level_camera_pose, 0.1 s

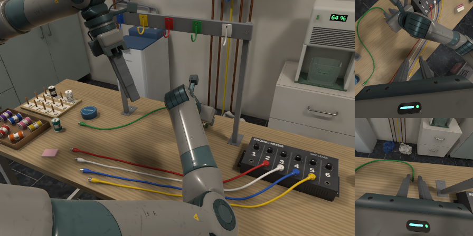R 89 572 794, 36 71 61, 86 0 -50, 26. L -128 359 622, 30 94 -16, 41 -27 -87, 34. Camera 1411, -2 58 82, 100 3 0
R522643448536571561586500450026 L468590406530594484541473413034

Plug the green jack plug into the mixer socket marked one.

R524646452534571562588500452026
